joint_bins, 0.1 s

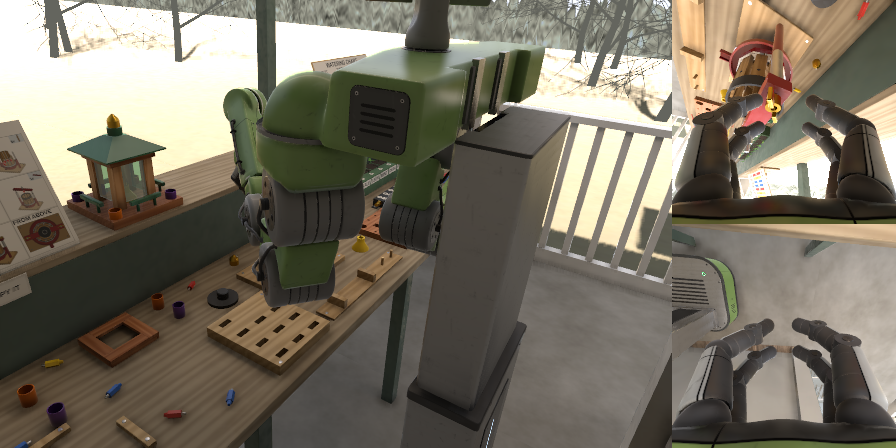R joints 85 -22 68 64 124 142 123, 113 -583 113, 0 -1 -100, 10 -99 1, 19, tips 19 -18 146, 18 17 146, -18 18 147, -18 -17 147. L joints -38 25 56 43 145 127 24, 537 -214 314, 19 -37 -91, 89 46 0, 47, tips 18 32 147, 18 -32 147, -18 -31 147, -18 31 147. Torso joints 713. Base. Camera -246 657 785, 47 -76 -44, -84 -55 5

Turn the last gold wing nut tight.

128 128 128 128 128 128 128 38 128 128 128 128 128 128 128 128 128 128 128 128 129 128 128 128 128 129 127 95 128 128 128 128 128 128 128 128 128 128 128 128 128 128 128 128
